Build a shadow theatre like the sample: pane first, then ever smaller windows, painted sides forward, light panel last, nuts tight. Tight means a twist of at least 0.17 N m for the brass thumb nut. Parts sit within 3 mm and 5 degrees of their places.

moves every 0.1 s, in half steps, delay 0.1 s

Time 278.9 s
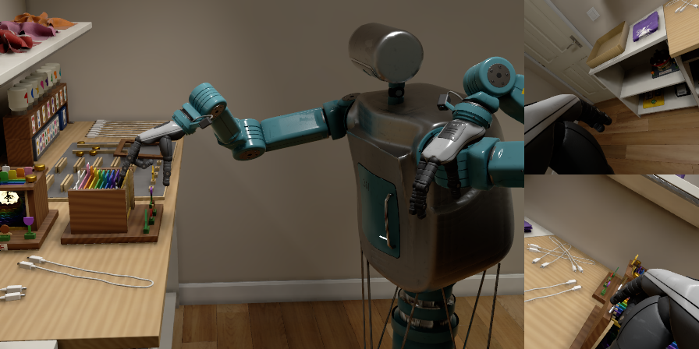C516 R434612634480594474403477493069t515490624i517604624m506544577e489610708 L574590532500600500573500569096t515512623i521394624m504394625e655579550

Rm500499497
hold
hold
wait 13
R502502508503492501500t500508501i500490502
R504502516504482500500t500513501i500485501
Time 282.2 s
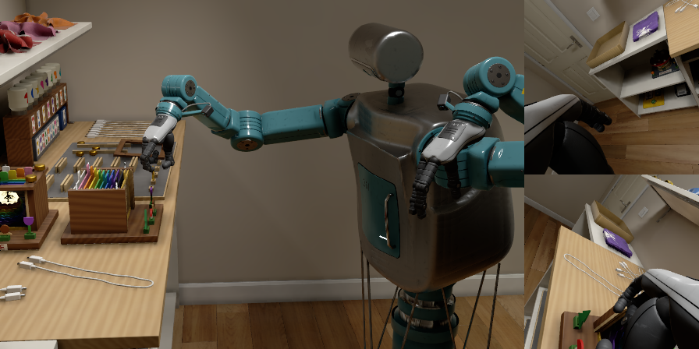C516 R439615653498599489461489409024t516520606i516574608m506544575e489607725 L574590532500600500573500569096t515512623i521394624m504394625e655579550

R504504521509460500500
R505504522509460500500
R506504524510462502500
R508506529510462502500
R511508539510466502500
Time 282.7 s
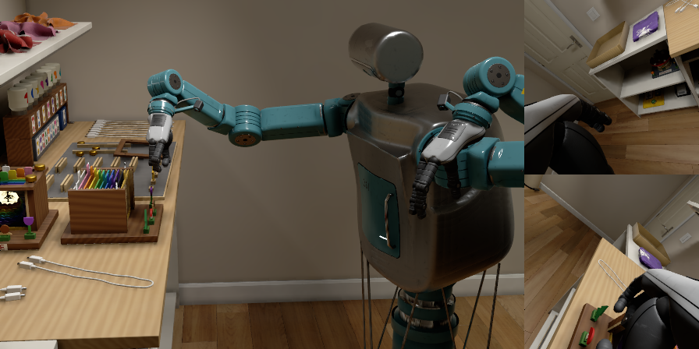C516 R440616658500600496493496400024t516520606i516575608m506544575e488602722 L574590532500600500573500569096t515512623i521394624m504394625e655579550

R517514568507478501500
R523518596
R525520611e524530600
R525520611
R527520610
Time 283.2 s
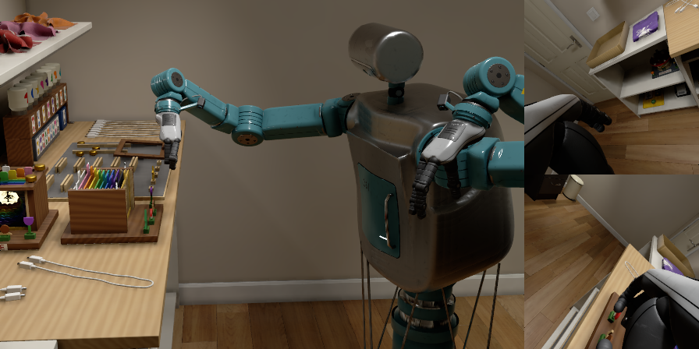C516 R447621683499600500506500400024t516520606i516575608m506544575e493608741 L574590532500600500573500569096t515512623i521394624m504394625e655579550

R527520610
R527520610
R527520610
R527520610
R525522611
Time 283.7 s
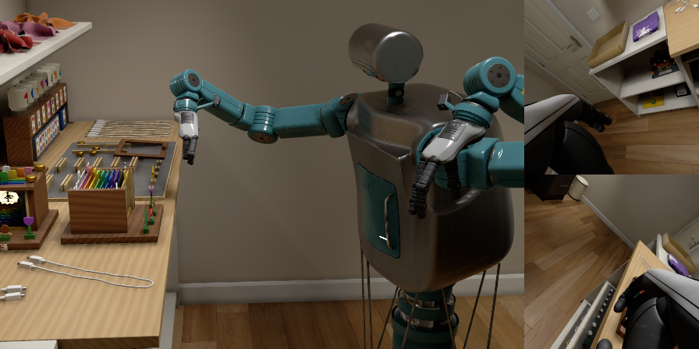C516 R454626710500600500506500400024t516520606i516575608m506544575e507611763 L574590532500600500573500569096t515512623i521394624m504394625e655579550

R524522609
R526520608
R527520610e562464560
R527520610
R527520610
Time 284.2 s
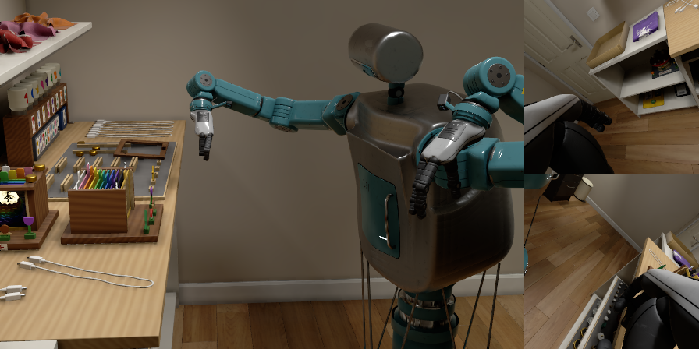C516 R463632742500600500506500400024t516520606i516575608m506544575e524603780 L574590532500600500573500569096t515512623i521394624m504394625e655579550

R526520608
R524518604
R523516594
R518514570
R512510545
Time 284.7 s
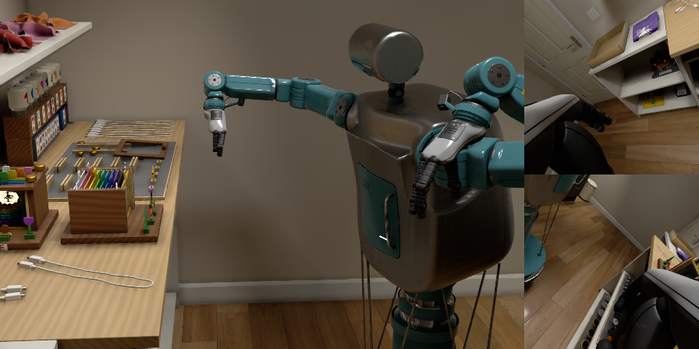C516 R470636767500600500506500400024t516520606i516575608m506544575e534589785 L574590532500600500573500569096t515512623i521394624m504394625e655579550

R505504522
hold
R500500500
hold
B500499500
B502495500
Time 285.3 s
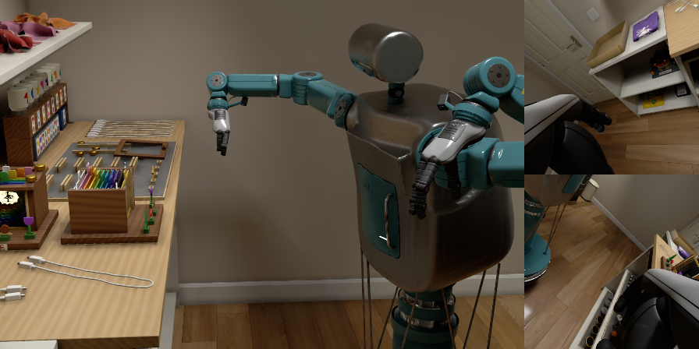C516 R471637770500600500506500400024t516520606i516575608m506544575e534588786 L574590532500600500573500569096t515512623i521394624m504394625e655579551

B507488500
B512479500
B516471500
B519463500
B523457500
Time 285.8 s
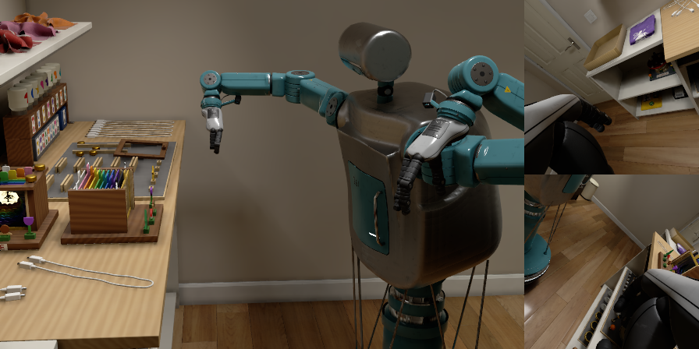C516 R460637780500600500506500400024t516520606i516575608m506544575e524588796 L564590542500600500573500569096t515512623i521394624m504394625e644579560

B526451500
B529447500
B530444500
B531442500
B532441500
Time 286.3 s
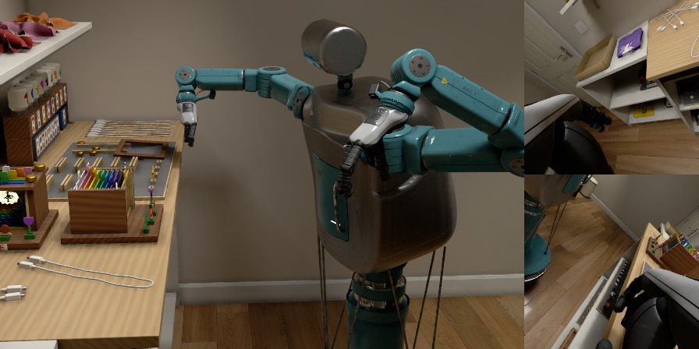C516 R438637801500600500506500400024t516520606i516575608m506544575e499588819 L542590563500600500573500569096t515512623i521394624m504394625e620579584

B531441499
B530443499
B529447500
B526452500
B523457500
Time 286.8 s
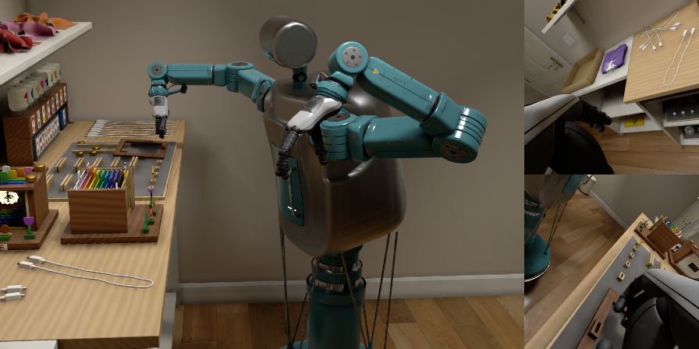C516 R413637825500600500506500400024t516520606i516575608m506544575e475588843 L516590588500600500573500568096t515512623i521394624m504394625e595579607

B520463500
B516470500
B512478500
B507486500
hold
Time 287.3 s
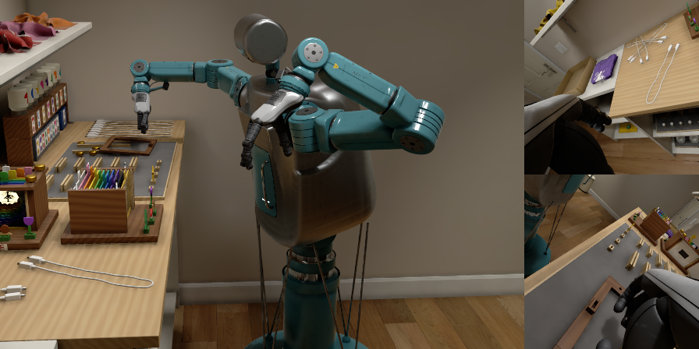C516 R398637839500600500506500400024t516520606i516575608m506544575e462588855 L502590601500600500573500568096t515512623i521394624m504394625e582579619

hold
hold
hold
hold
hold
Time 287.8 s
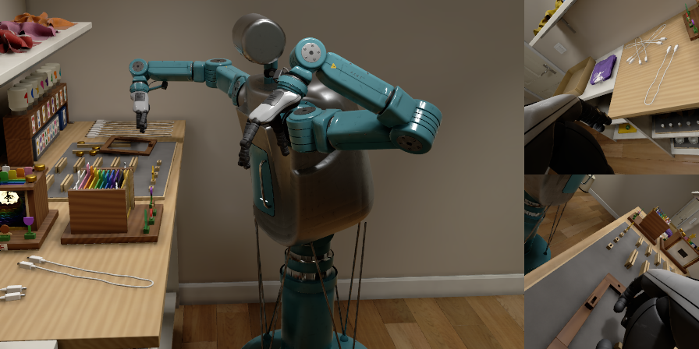C516 R398637839500600500506500400024t516520606i516575608m506544575e462588855 L502590601500600500573500568096t515512623i521394624m504394625e582579619

hold
hold
R492504515500502500500
R485508532
R478512545500506500500
R476514550500508500500
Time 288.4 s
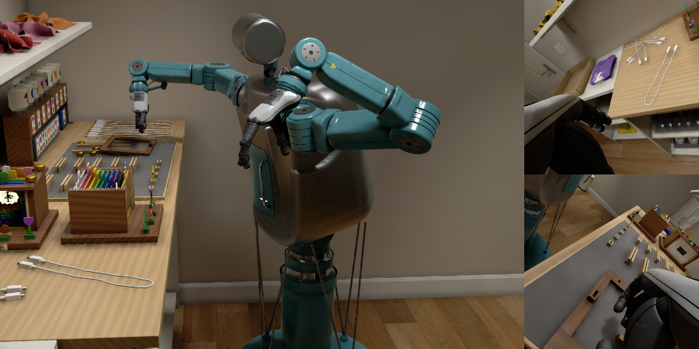C516 R396638844500600500504500400024t516520606i516575608m506544575e458596853 L502590601500600500573500568096t515512623i521394624m504394625e582579619

R480510540
R486506525
hold
R497502504
hold
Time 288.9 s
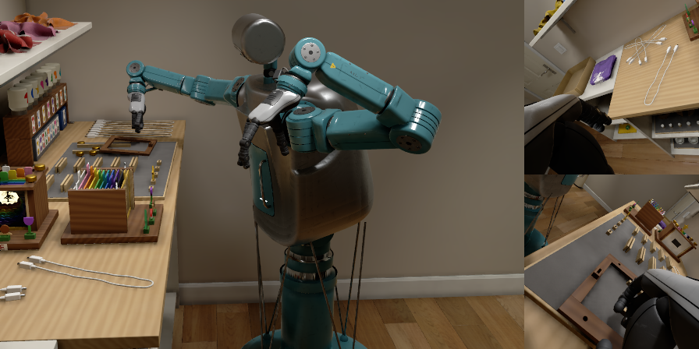C516 R393640851500600500501500400024t516520606i516575608m506544575e452602849 L502590601500600500573500568096t515512623i521394624m504394625e582579619

R500500500
R500502500
R501514497
R499528494
R497532495
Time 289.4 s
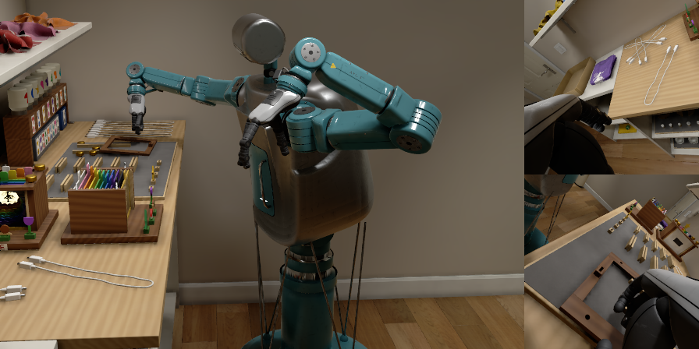C516 R393644851500600500501500400024t516520606i516575608m506544575e452603849 L502590601500600500573500568096t515512623i521394624m504394625e582579619

R498530496
R499526498
R500524500
hold
R500504500
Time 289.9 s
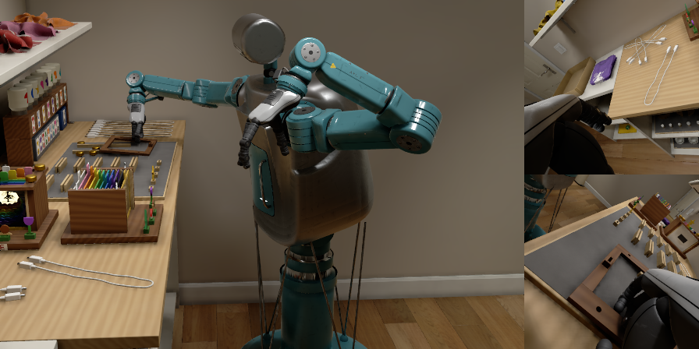C516 R392649850500600500501500400024t516520606i516575608m506544575e453605849 L502590601500600500573500568096t515512623i521394624m504394625e582579619

R500500500
Rt501504500i501495500
hold
Ri501495500
Ri500495500
Rt500502500i500495500
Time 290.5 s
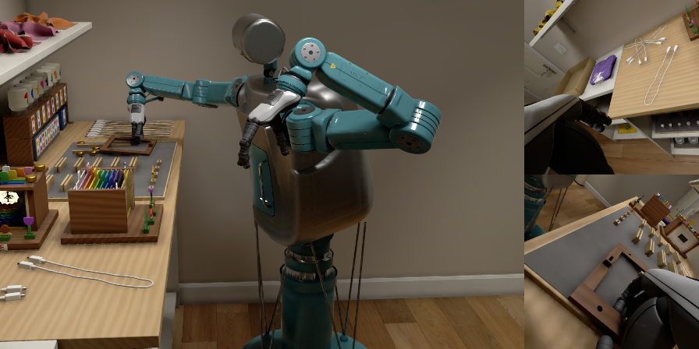C516 R392649850500600500501500400017t517524606i517568608m506544575e453605849 L502590601500600500573500568096t515512623i521394624m504394625e582579619

Rt500502500i500495500
Rt500503500i500501500
Rt501503500
Rt501504500
hold
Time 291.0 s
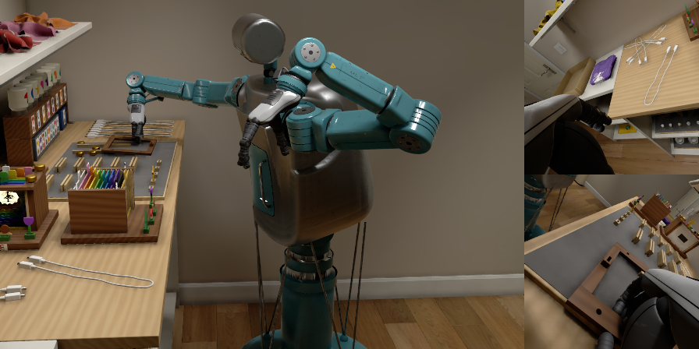C516 R393649850500600500501500400013t517528606i517568608m506543575e453605849 L502590601500600500573500568096t515512623i521394624m504394625e582579619

Rt500504500
Rt500500499i500498499
Rt500502498i501494498m500500498
Rt500505497i501491496m500500497
R500492500t500507497m500500497
R500480500t501508498i501493498m500500497
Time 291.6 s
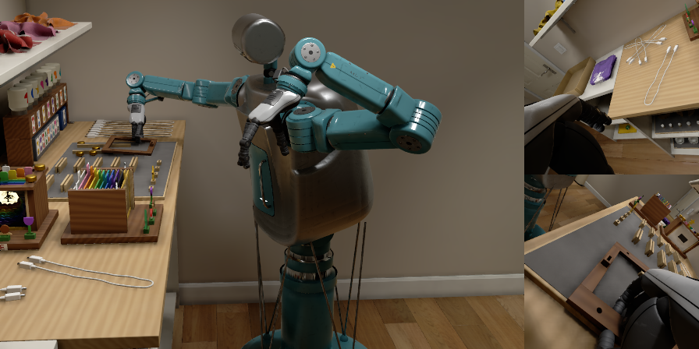C516 R392649850500600500501500400010t517529605i518566607m506543572e453605849 L502590601500600500573500568096t515512623i521394624m504394625e582579619

R500468500i501493498m500500497
R500462500m500500497
R500462500i502491497m500500497
R500468500
R500480500i501491496m500500497
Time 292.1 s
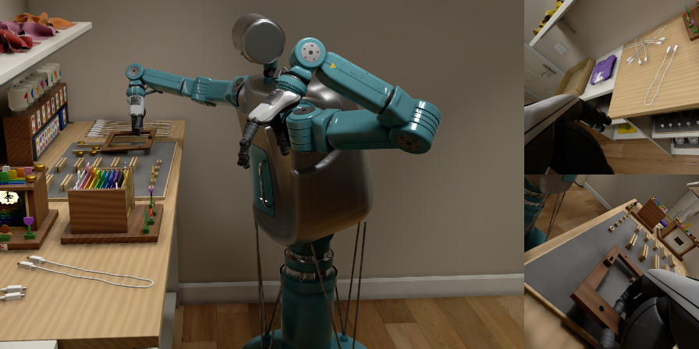C516 R392641850500600500501500400009t518531606i518566608m506544568e452603849 L502590601500600500573500568096t515512623i521394624m504394625e582579619

R500492500
Rm500500497
hold
hold
Rm500501498
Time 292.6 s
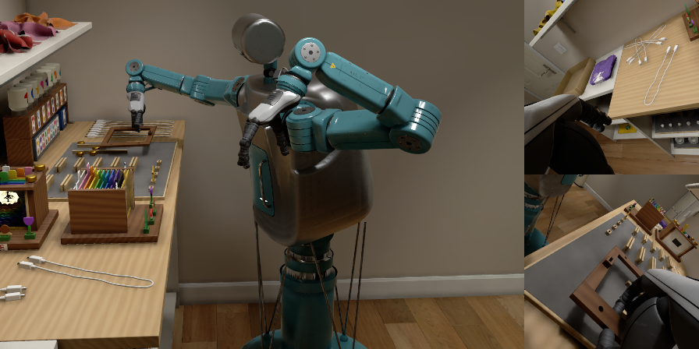C516 R392639851500600500501500400009t518531606i517566608m506544564e451602849 L502590601500600500573500568096t515512623i521394624m504394625e582579619

hold
R501500497
hold
hold
hold
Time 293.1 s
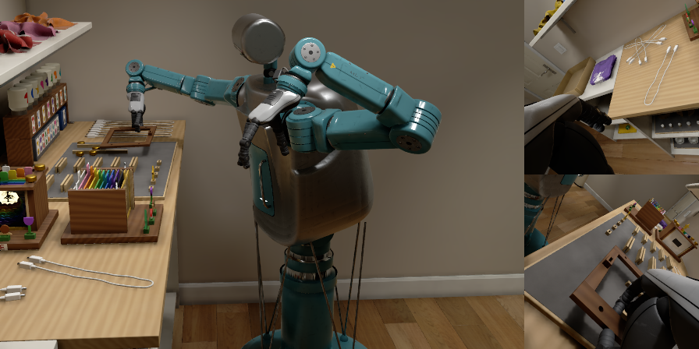C516 R393639850500600500501500400010t518531606i517566608m506545563e452602849 L502590601500600500573500568096t515512623i521394624m504394625e582579619

R502494479
R505488453
R510482423
R511480402498500501500
R514478392
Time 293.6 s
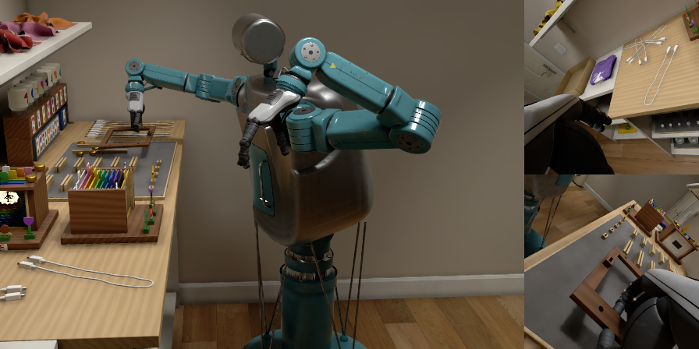C516 R394636838500600501501501400010t518531606i517566608m506545562e459597853 L502590601500600500573500568096t515512623i521394624m504394625e582579619

R513478390496500500500
R511478391494500501500
R510478393e488526495
R510478393496498502500e477550487
R510476392496498502500e463560476
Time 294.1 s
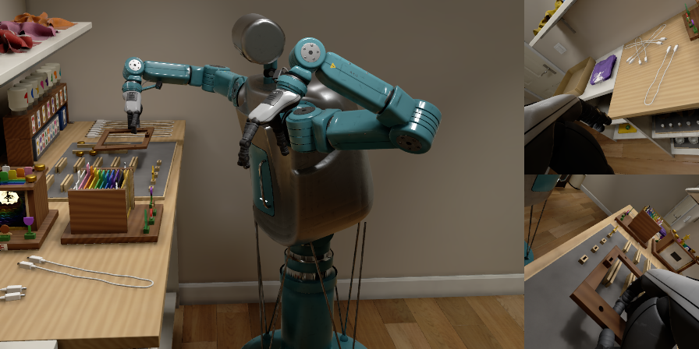C516 R397630807499600499502499400010t518531606i517566608m506545562e458597853 L502590601500600500573500568096t515512623i521394624m504394625e582579619

R511476391e458552470
R512478393496500500500e451548462
R510478393496498500500e448542455
R511478395496498500500e444534448
R513478394496498502500
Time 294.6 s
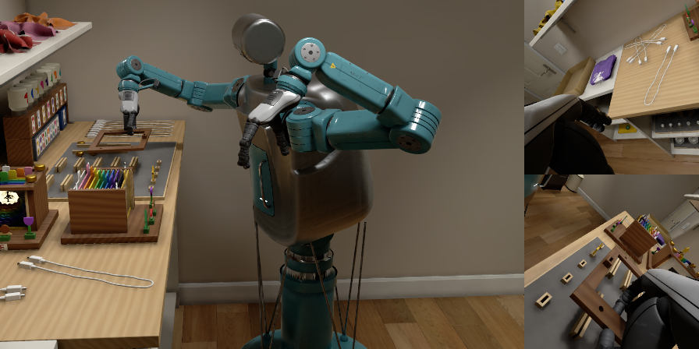C516 R399625781499600497503497400010t518531606i517566608m506545562e444610842 L502590601500600500573500568096t515512623i521394624m504394625e582579619

R513480394
R512478393496500502500
R512478393496498500500
R511478395496498500500
R511478395
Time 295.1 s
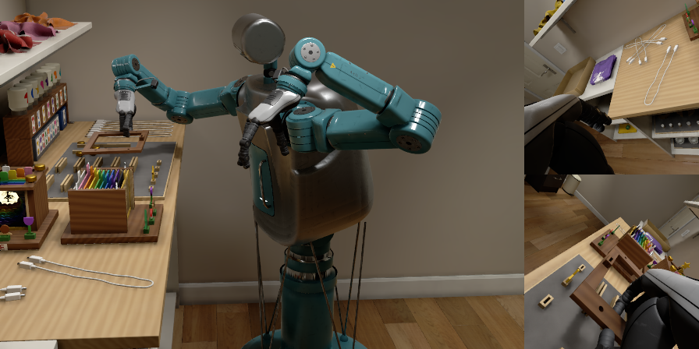C516 R402619749498600495505496400010t518531606i517566608m506545562e429614823 L502590601500600500573500568096t515512623i521394624m504394625e582579619

R513478394496500502500
R513478394495498503500i502491495
R511480395
R511480395
R512482393496500502500
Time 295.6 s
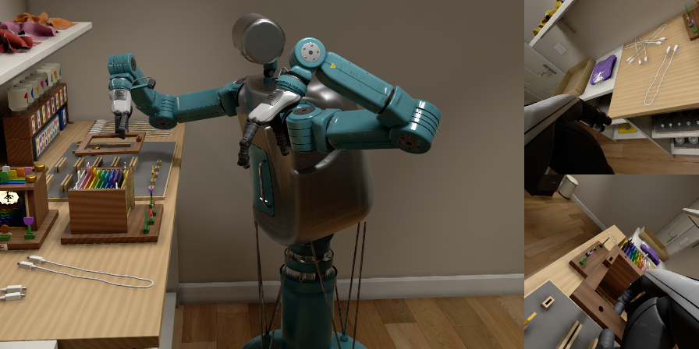C516 R404614723497600494506494400010t518530606i518566608m506545562e419611800 L502590601500600500573500568096t515512623i521394624m504394625e582579619

R514484392
R513486394496498502500
R513488394
R512492393
R513494394496500502500
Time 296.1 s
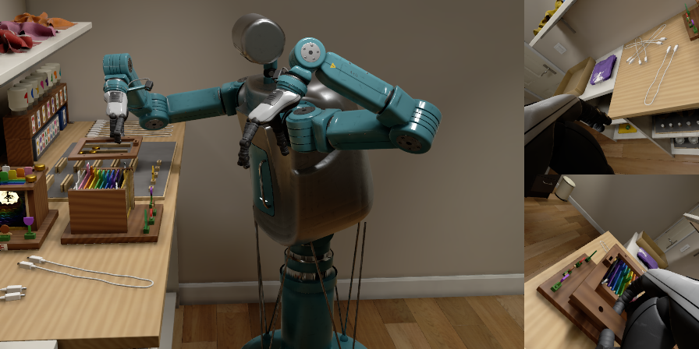C516 R407610691497600492507493401010t518530606i518566608m506545562e416605775 L502590601500600500573500568096t515512623i521394624m504394625e582579619

R511506404
R509520421
R505530453
R502532481
R498520496
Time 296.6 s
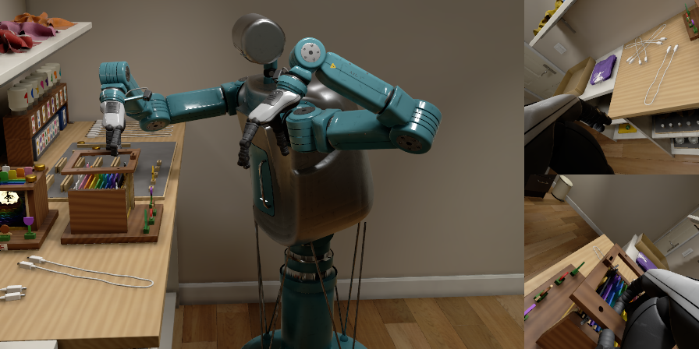C516 R409615674496600492507492401010t518530606i518566608m506545562e419605762 L502590601500600500573500568096t515512623i521394624m504394625e582579619

R498506501
hold
hold
R498502501
R496506502501502502500
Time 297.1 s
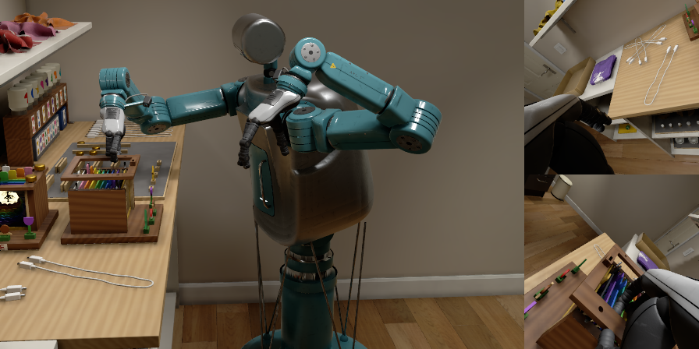C516 R408616674496600491507491401010t518530606i518566608m506545562e419605763 L502590601500600500573500568096t515512623i521394624m504394625e582579619

hold
hold
hold
R499500498
R499502498503500501500
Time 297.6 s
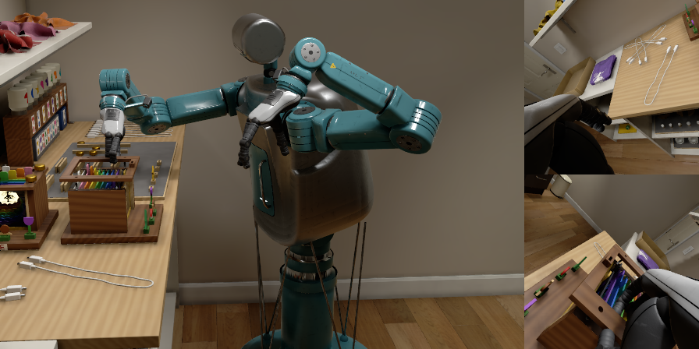C516 R408617674495600492506492400010t518530606i518566608m506545562e419606763 L502590601500600500573500568096t515512623i521394624m504394625e582579619

hold
hold
hold
R498504501499502498500
R498508501
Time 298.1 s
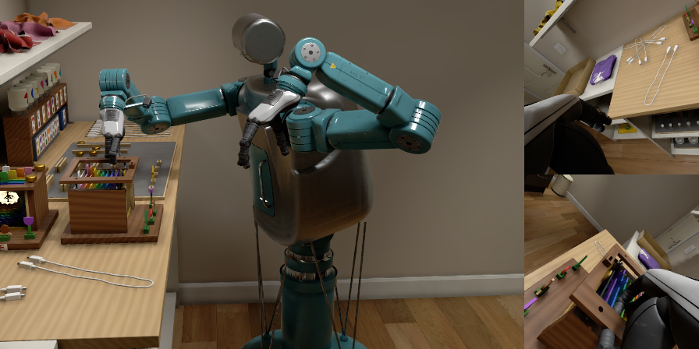C516 R408617674495600493506493400010t518530606i518566608m506545562e419605762 L502590601500600500573500568096t515512623i521394624m504394625e582579619

R498510501
R500510500
hold
hold
hold
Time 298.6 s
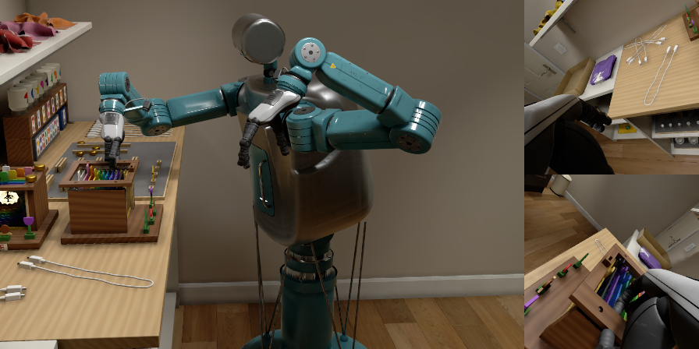C516 R408619674496600493505493400010t518530606i518566608m506545562e419607763 L502590601500600500573500568096t515512623i521394624m504394625e582579619

R500506500497500499500
R502510499
R502512499
R502512499t500505499i501493496
R501508502t500502500i500498499
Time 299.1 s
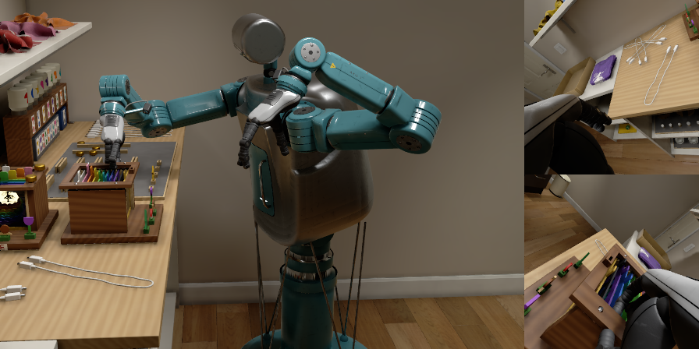C516 R408621674496600492505492400010t518530606i518566608m506545562e420609763 L502590601500600500573500568096t515512623i521394624m504394625e582579619

Rt500499500i500501500
Rt500499500i500501501
Rt500498500i500502501
Rt500498500i500503500
Rt499494499i499506500m500500502
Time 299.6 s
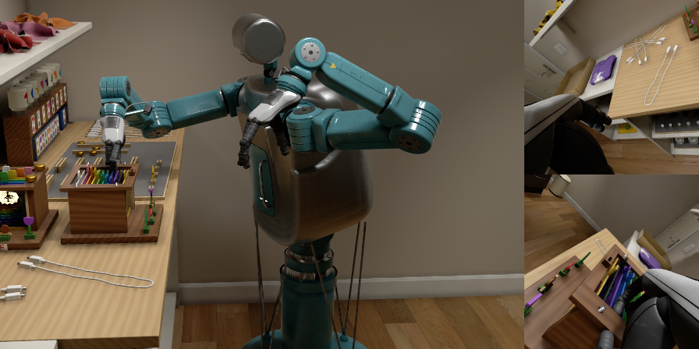C516 R408622674496600492505492400014t518528606i518568607m506545562e420609764 L502590601500600500573500568096t515512623i521394624m504394625e582579619

Rt499493500i499507500m500499506
Rt499495500m500500507
Ri499505501m500500506
Rm500500506
R499502498
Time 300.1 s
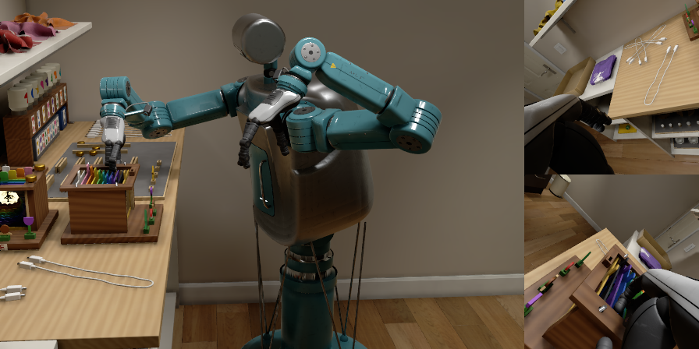C516 R408622674496600492505492400023t517521606i517574607m506544571e420609764 L502590601500600500573500568096t515512623i521394624m504394625e582579619

hold
Ri499501501m500500501
Rm500500501
R500500500i500500501
R500486500
R500470500i500500501
R500452500i500498500
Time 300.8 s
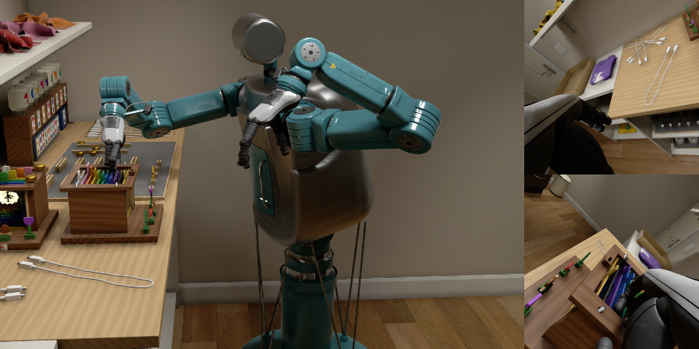C516 R408619674496600492505492400023t517521606i516574608m506544574e419607763 L502590601500600500573500568096t515512623i521394624m504394625e582579619

R500448500e495458491
R499456498
R500472500
R500486500
hold
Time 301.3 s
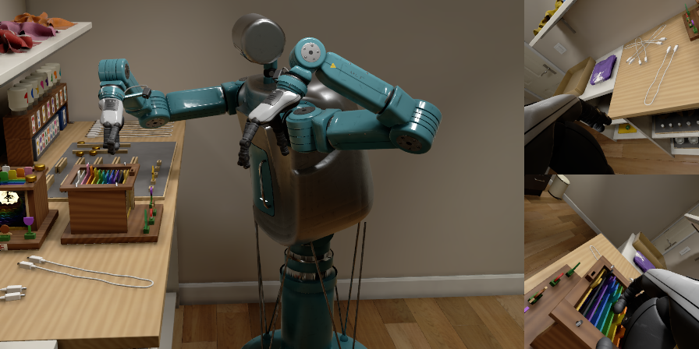C516 R408609674496600492505492400022t517521606i517573608m506544574e419600761 L502590601500600500573500568096t515512623i521394624m504394625e582579619

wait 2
Rt500500502i500501502m500500501
Rt501495509i500508510m500501512
Rt502484516i502520517m499510532
Rt500473515i506528513m499539546
Rt498474508i505524505m501559537
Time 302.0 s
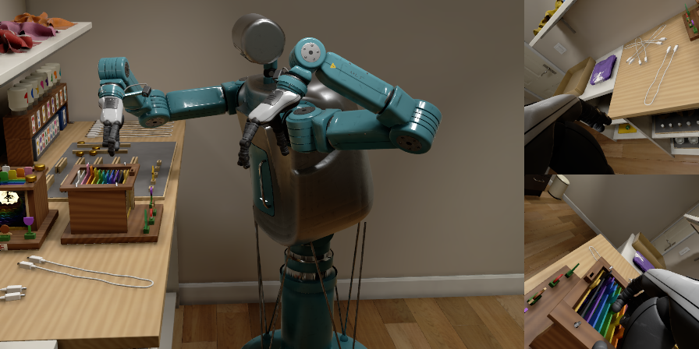C516 R408609674496600492505492400052t518506622i518593624m505554607e419600761 L502590601500600500573500568096t515512623i521394624m504394625e582579619

Rt499483502i506512500m501545519
Rt498493499m501526502
Rt499496499i502500500m500512499
hold
hold
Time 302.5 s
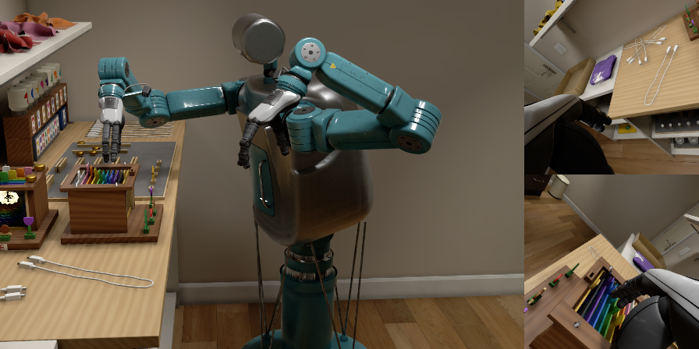C516 R408609674496600492505492400096t515488623i524604625m506605625e419600761 L502590601500600500573500568096t515512623i521394624m504394625e582579619

hold
hold
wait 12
R491502522t500507501i500499500m500497500
R480506549t500513501i500493500m500491500
R470512576502508499500t500516501i500490500m500487500
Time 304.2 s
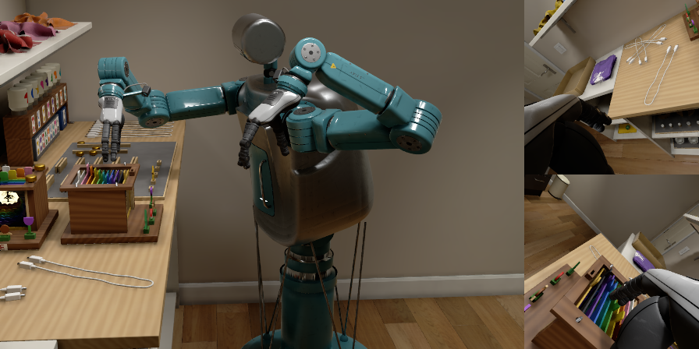C516 R405610681496600492504492400088t515497624i523598626m506601625e418602766 L502590601500600500573500568096t515512623i521394624m504394625e582579619

R462516592502516499500t500514500i500492499m500487500
R457516601501522497500t500514500i500491499m500487500
R456516603501524497500t500513501i500489500m500487501
R457518601502526499500t500513500i500487500m500488500
R459520600502528499500t500510500i500487500m500488500
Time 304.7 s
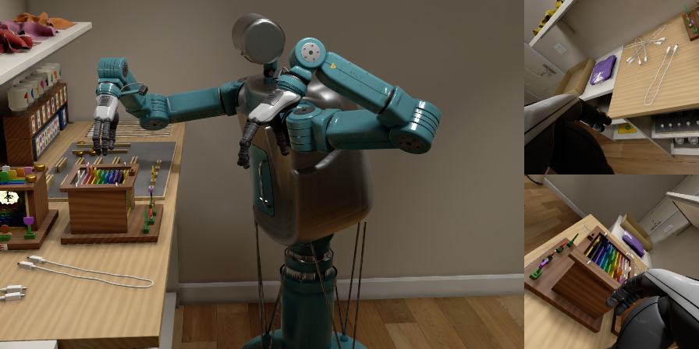C516 R395615708495600493483492402049t515517624i523581625m506580625e417609789 L502590601500600500573500568096t515512623i521394624m504394625e582579619

R459518600501532497500t500498500i500496500m501497500
R457518601501532497500t500502500i500499500m500498500
R457518601501534497500t500499500i500498500m500498500
R457518601501534497500t500504500i500495500m500495500
R457518601503534496500e529498578
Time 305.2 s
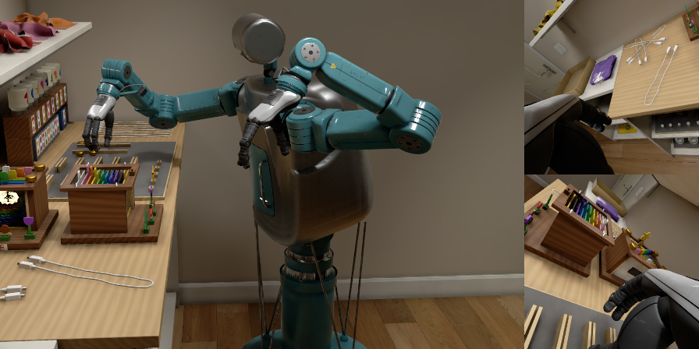C516 R385619733496600494456493410042t515519624i523575625m506575625e422612811 L502590601500600500573500568096t515512623i521394624m504394625e582579619

R457518601504536498500t500505500i500499500m500498500
R459518600502538499500t500511498i500496499m500496499
R459518600501536497500t500502500i500499500m500499500
R457518601501536497500t500498500
R457518601501538497500
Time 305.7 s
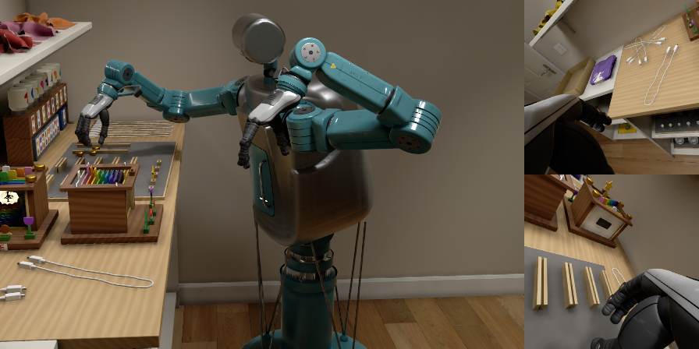C516 R374624760497600497429495430032t515525624i523572625m506571625e432611829 L502590601500600500573500568096t515512623i521394624m504394625e582579619

R457518601502536499500
R457518601502536499500m500501500
R457518601502536499500t500499500
R459518600501534497500
R457518601503532496500
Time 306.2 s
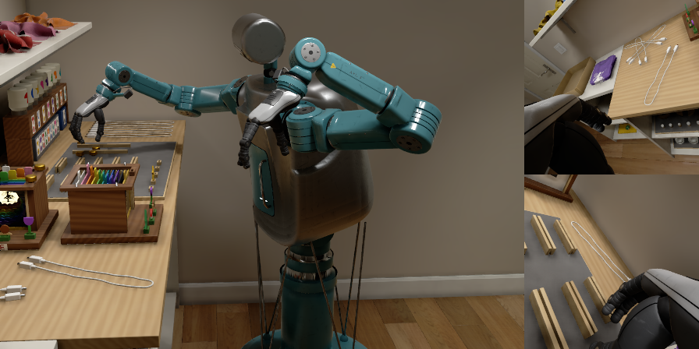C516 R364629788498600498410497457036t515522624i523572625m506572625e440609839 L502590601500600500573500568096t515512623i521394624m504394625e582579619

R457518601502532499500
R459520600502530499500
R457518601502530499500
R457518601502526499500
R458518598502524499500e495492498
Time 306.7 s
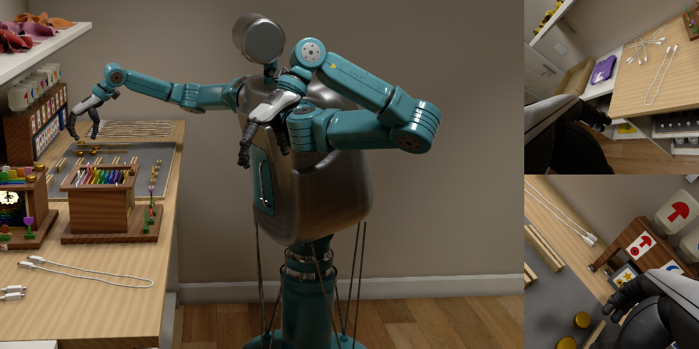C516 R352634818500600499401500485036t515521624i523572625m506573625e442608841 L502590601500600500573500568096t515512623i521394624m504394625e582579619

R460516593502520499500
R465514585502514499500
R474512563
R483508540501502502500
R491504518
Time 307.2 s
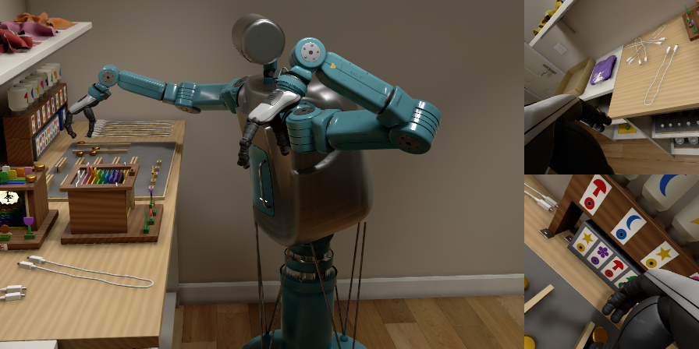C516 R346637835500600499400500494036t515521624i523572625m506573625e439607838 L502590601500600500573500568096t515512623i521394624m504394625e582579619

hold
hold
hold
R500516500
R500530500
R500534500
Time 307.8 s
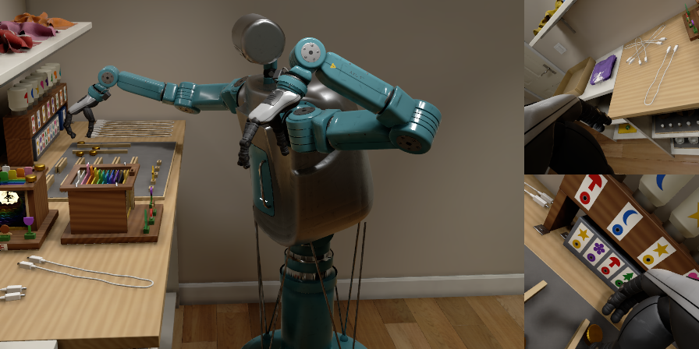C516 R345640836500600500400500494036t515521624i523572625m506573625e439608838 L502590601500600500573500568096t515512623i521394624m504394625e582579619

R500530500
R502518499
hold
hold
Rt500502500i500498500m500498500
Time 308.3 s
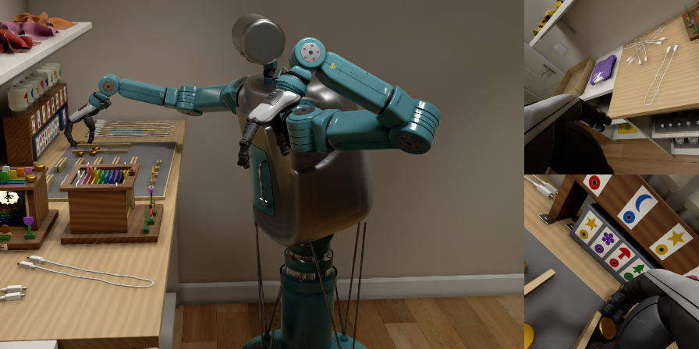C516 R346645836500600500400500494036t515521624i523572625m506573625e440609839 L502590601500600500573500568096t515512623i521394624m504394625e582579619

Rt500505500i500495500m500495500
hold
Rt500504500i500495500m500495500
Rt500504500i500495500m500495500
Ri500495500m500495500
